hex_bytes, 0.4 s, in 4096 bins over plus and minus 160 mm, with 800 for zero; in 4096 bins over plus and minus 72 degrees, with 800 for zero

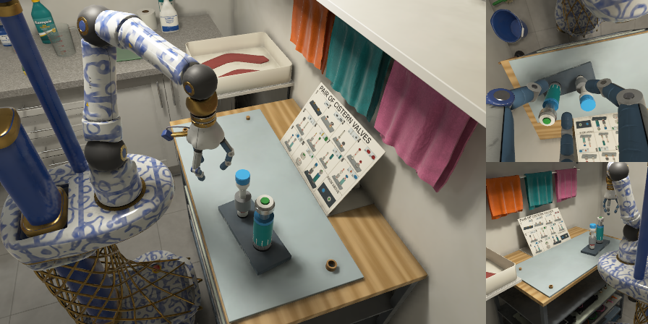R -89 643 646, 0 100 -1, 39 1 92, 59, tips 0 -38 146, 33 19 146, -32 18 146. Base. Camera 1815, 0 70 72, 100 0 0

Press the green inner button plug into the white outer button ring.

8277FE802800800800959800800800800800800800800800800800800
